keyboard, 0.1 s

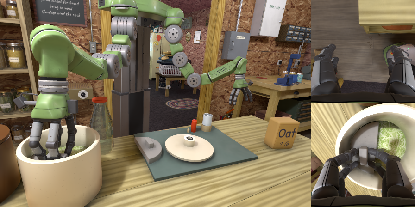R -231 259 370, -1 99 -17, 0 17 99, 24, tips 18 -20 146, 18 20 146, -18 20 146, -18 -20 146. L 589 327 1132, 15 98 -14, -92 9 -39, 126, tips 18 74 147, 18 -74 147, -18 -74 147, -18 74 147. Base. Camera 396, 1 31 95, 100 -4 0

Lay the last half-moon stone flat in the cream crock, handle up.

R> d1 r18 w1 e1 z6
